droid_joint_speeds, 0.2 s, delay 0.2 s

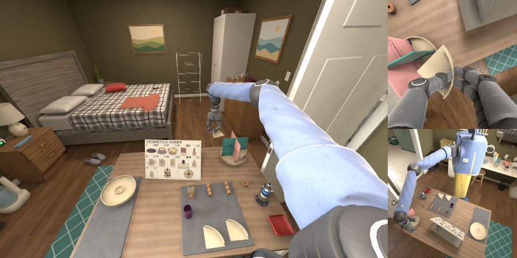R joints 94 39 -118 47 -77 19 58, 922 -622 238, -6 1 -100, 76 65 -4, 0, tips 0 -9 176, 15 10 178, -15 10 177. Torso joints 879. Head -26 34. Camera 128 -70 914, 75 -35 -57, -43 -90 -2

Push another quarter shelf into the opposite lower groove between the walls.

[-0.28, -0.06, 0.11, -0.25, 0.14, -0.06, 0.55, 1.00, 0.000, 0.000, 0.000, 0.000, 0.000, 0.000, 0.000, -0.006, -0.005, 0.000, 0.00, 0.00]
